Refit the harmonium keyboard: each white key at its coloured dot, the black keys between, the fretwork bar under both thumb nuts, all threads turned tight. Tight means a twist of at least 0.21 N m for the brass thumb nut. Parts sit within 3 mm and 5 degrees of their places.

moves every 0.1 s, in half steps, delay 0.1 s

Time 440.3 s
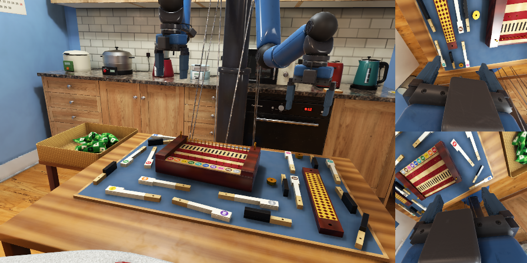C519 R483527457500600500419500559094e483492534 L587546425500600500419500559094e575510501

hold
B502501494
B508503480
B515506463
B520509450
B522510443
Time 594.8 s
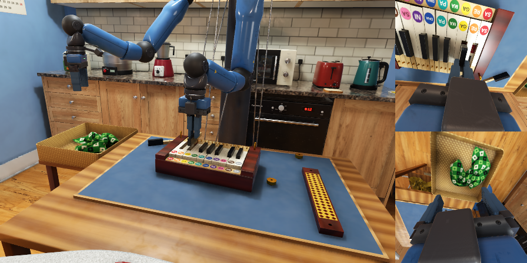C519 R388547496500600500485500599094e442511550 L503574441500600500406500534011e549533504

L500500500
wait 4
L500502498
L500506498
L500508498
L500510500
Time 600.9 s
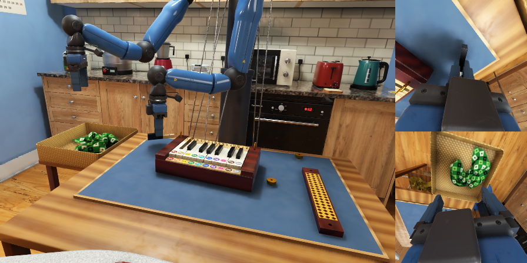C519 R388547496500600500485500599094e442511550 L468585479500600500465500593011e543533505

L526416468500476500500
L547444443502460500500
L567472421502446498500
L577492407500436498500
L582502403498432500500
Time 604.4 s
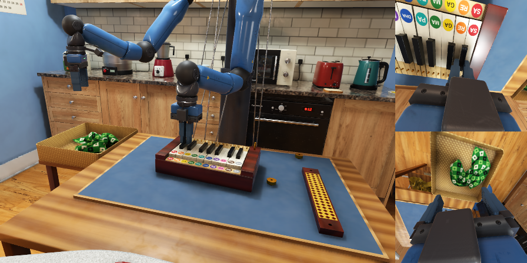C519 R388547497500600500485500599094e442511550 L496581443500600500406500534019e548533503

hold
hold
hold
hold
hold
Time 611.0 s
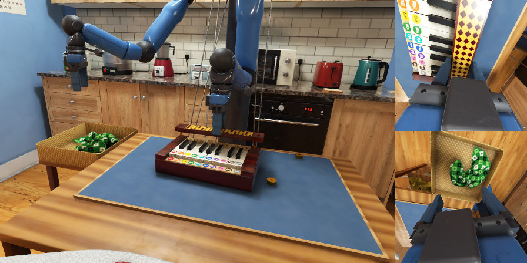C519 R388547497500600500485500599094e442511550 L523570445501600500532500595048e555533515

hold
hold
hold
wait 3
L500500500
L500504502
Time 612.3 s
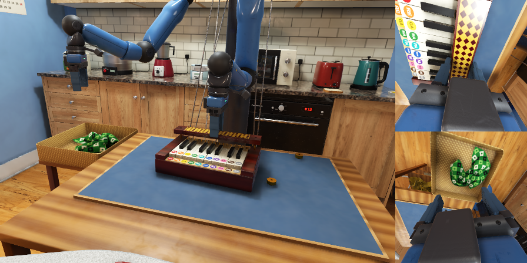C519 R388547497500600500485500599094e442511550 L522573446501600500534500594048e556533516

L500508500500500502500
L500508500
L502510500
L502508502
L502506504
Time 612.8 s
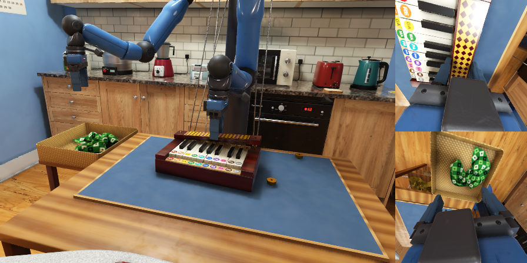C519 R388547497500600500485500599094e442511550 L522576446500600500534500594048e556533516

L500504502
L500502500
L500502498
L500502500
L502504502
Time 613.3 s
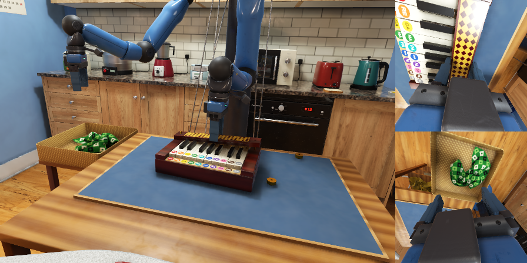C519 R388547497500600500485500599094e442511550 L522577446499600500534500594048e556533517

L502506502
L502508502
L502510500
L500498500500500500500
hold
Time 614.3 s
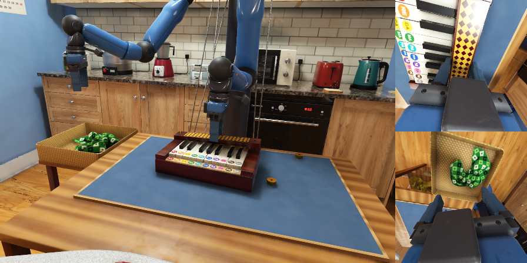C519 R388547496500600500485500599094e442511550 L522577446499600500534500594048e556533517

L500500500500500500508
hold
hold
hold
hold
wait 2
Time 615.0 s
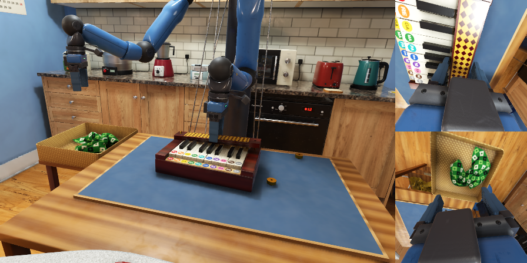C519 R388547497500600500485500599094e442511550 L522577446499600500534500594056e556533517

L500490500
L500482500
L500478500
L502480500500500500464
L510488496
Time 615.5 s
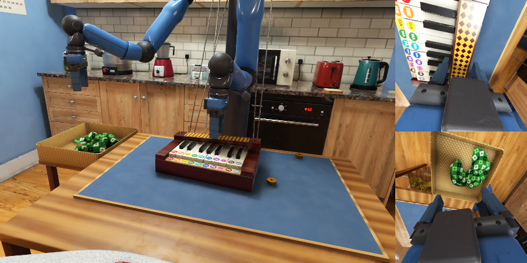C519 R388547496500600500485500599094e442511550 L522573446499600500534500594056e556533516

L520496492
L538500489
L554500483
L560500479
L562500479
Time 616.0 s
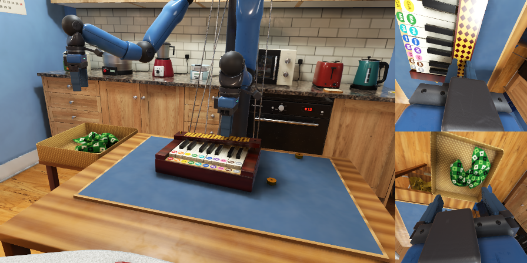C519 R388547496500600500485500599094e442511550 L532572442499600500534500594020e555533517

L562500481
L556500481
L542500487
L526498492
L512498496
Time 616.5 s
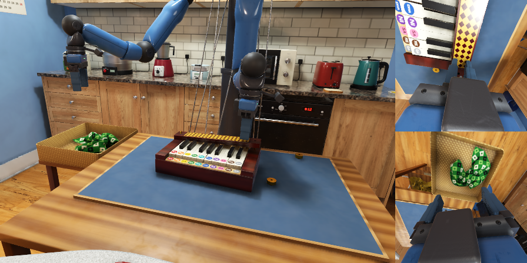C519 R388547496500600500485500599094e442511550 L546573437499600500534500594020e553533515

hold
hold
L500500500
L500502500
L500506500
L500506500
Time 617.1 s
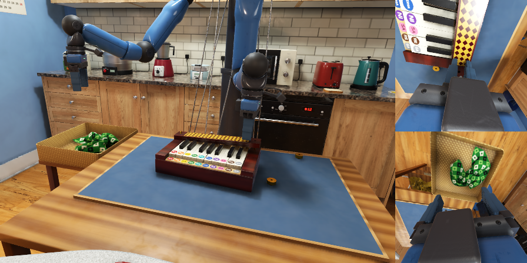C519 R388547496500600500485500599094e442511550 L547573437499600500534500594020e553533514

L500506500
L500506500
L500506500
L500508500
L500510500
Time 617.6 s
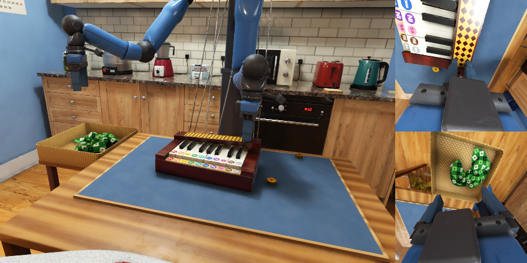C519 R388547497500600500485500599094e442511550 L547574437499600500534500594020e553533515

L500514500
L500500498500500500500
hold
L500502498
hold
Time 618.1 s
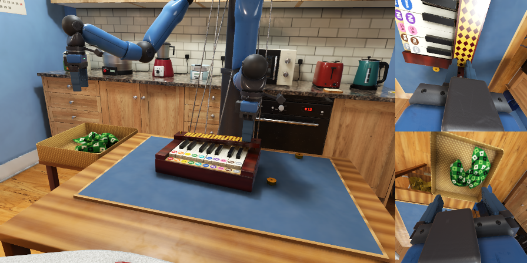C519 R388547496500600500485500599094e442511550 L547574437500600500534500594020e553533515

hold
hold
L500498502
L500494502
L500490500
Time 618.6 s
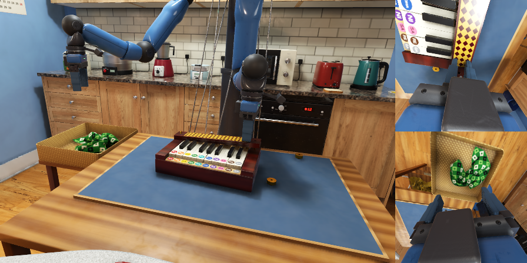C519 R388547496500600500485500599094e442511550 L547574437500600500534500594020e553533515

L500490498
hold
hold
L500498500
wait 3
L500498500
L500496500
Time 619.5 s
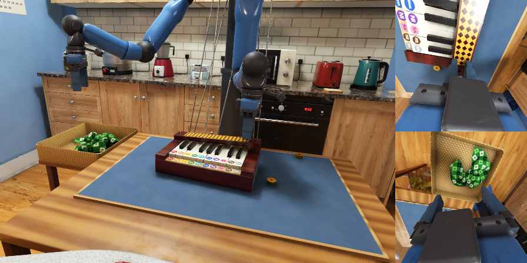C519 R388547496500600500485500599094e442511550 L547572437500600500534501594020e553533514

L500494500
hold
L500498500
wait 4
L502500502
hold
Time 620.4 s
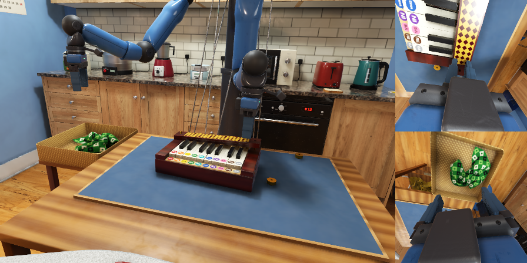C519 R388547496500600500485500599094e442511550 L547571437500600500534501594020e553533514

hold
hold
L500498500502500500500
hold
hold
hold
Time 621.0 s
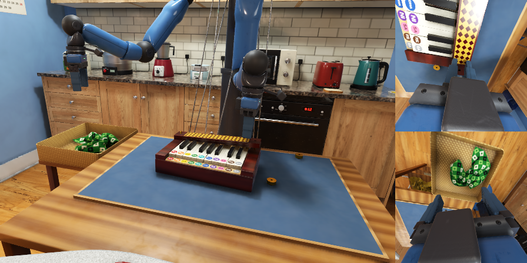C519 R388547496500600500485500599094e442511550 L547571437500600500534500594020e553533514

L500502502
L500506502
L500506500
L500506500
L500508500
L500508500
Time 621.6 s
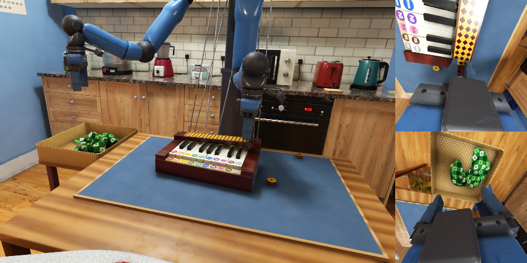C519 R388547497500600500485500599094e442511550 L547572437500600500534500594020e553533514

L500508500
L500508500
L500506500
L500510500
L500514500
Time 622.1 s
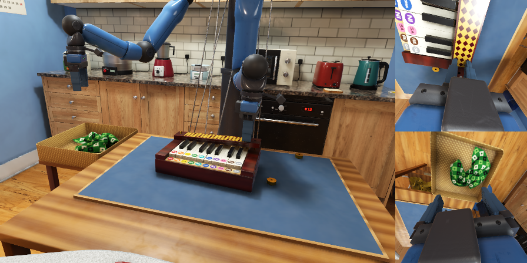C519 R388547497500600500485500599094e442511550 L547574437500600500534500594020e553533514

L500516500
L500520500
L500502498500500500500
L500502498502500502500
hold
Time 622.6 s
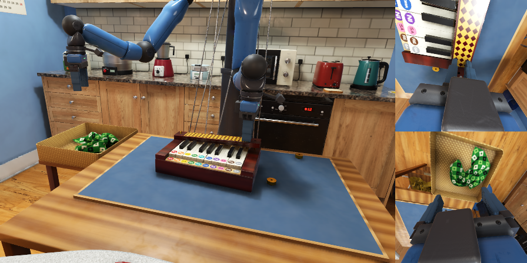C519 R388547497500600500485500599094e442511550 L547574437501600499534500594020e553533515

hold
hold
hold
L500494502
L500492498
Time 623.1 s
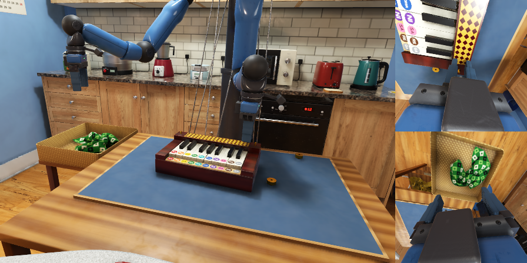C519 R388547497500600500485500599094e442511550 L547574437499600500534500594020e553533514

L500492498
L500492498
L500494500
hold
hold
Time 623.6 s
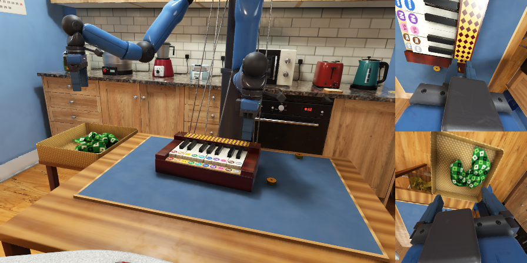C519 R388547496500600500485500599094e442511550 L547572436499600500534500594020e553533514

hold
hold
L504500494500486500500
L508500488500470500518
L512500480500446500500
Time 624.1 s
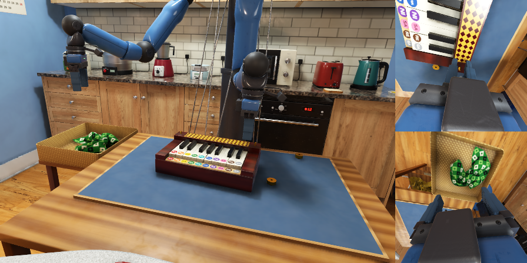C519 R388547496500600500485500599094e442511550 L548572436499600500527500596020e552533513

L516500472500422500500
L519500464500410500500
L521500464500406500500
L521500464500404498500
L521500464500404498500
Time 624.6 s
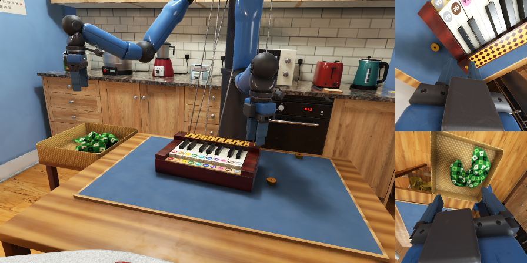C519 R388547496500600500485500599094e442511550 L552572427499600500450500587038e552534505

L521500464500402500500
L521500464500402500500
L521500464500404500500
L521502464500404500500
L519510464498404500500
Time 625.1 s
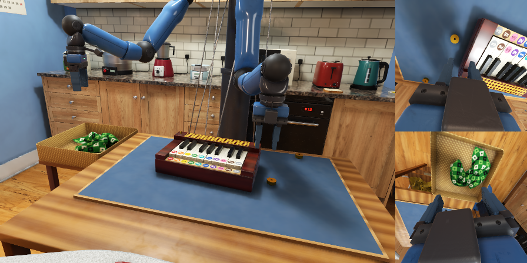C519 R388547496500600500485500599094e442511550 L558573417500600500401500511038e553533495

L519522464498406500500
L516548470500418500500
L512568478500436500500
L508564488500462500500
L504550494498484500500
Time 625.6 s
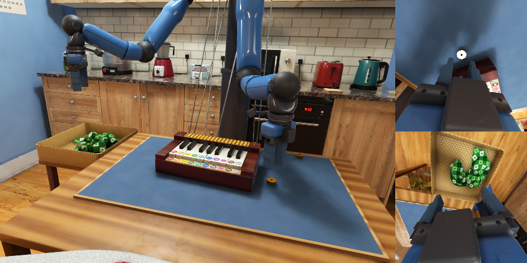C519 R388547496500600500485500599094e442511550 L562585409500600500420500441038e554531488

L502526500
L500506502
L500500502500500500500
hold
hold
hold
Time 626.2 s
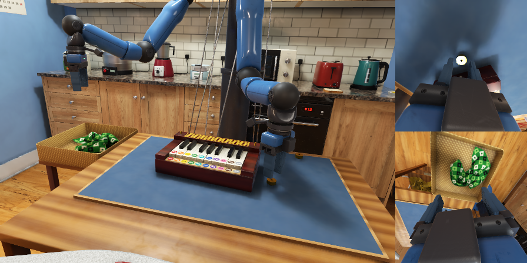C519 R388547497500600500485500599094e442511550 L562590408500600500422500437038e554531488

L500508500500480500500
L498516500500462500500
L498522500500468500500
L500524498500482500500
L500520500500492500500
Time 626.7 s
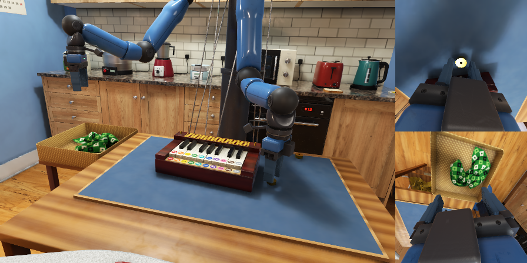C519 R388547497500600500485500599094e442511550 L562594408500600500437500422038e554531488

L500514500
L500510502
L500504500500500500480
hold
hold
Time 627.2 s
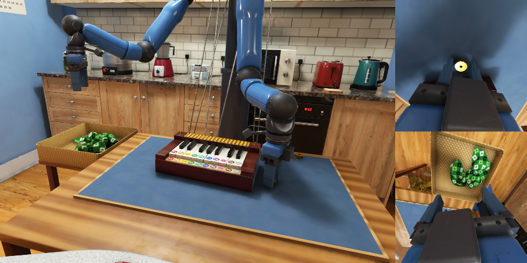C519 R388547496500600500485500599094e442511550 L562597408500600500439500421038e554531487

hold
hold
hold
L500494500
L500468500
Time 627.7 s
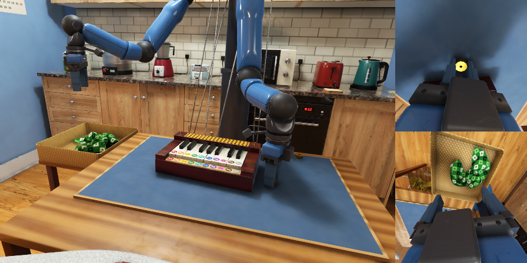C519 R388547496500600500485500599094e442511550 L562597408500600500439500421027e554531487

L500436502500498500500
L498408510500484500500
L494394520500464500500
L487418536502438500500
L483452550502414500500
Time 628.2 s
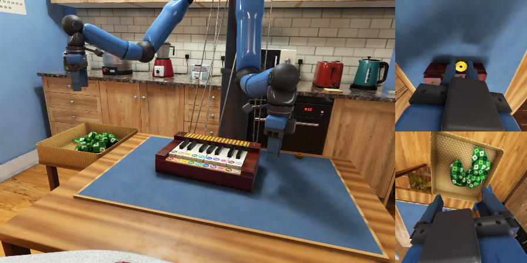C519 R388547496500600500485500599094e442511550 L561576411500600499456499410027e554532489

L481480556500402500500
L481494558500398500500
L481500558502396500500
L483502556500398500500
L485502550500408500500
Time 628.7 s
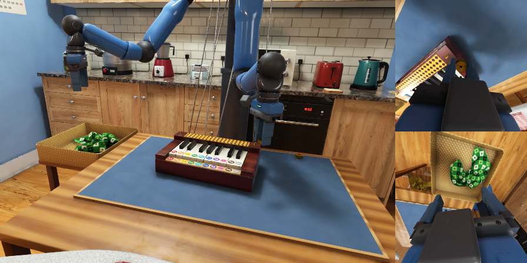C519 R388547496500600500485500599094e442511550 L556572427501600500547500412027e552533502

L487502542500426502500
L492502526500454500500
L496504510500480500500
L498502502500494500500
hold
